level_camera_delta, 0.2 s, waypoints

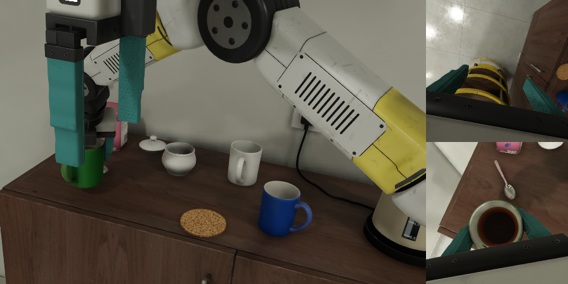R -238 452 892, -15 87 48, 95 0 30, 80. L -92 178 415, 0 100 0, 27 0 96, 110. Camera 1363, 4 40 92, 99 -11 0

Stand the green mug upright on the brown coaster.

R544498487500511499490 L500500500500500500500
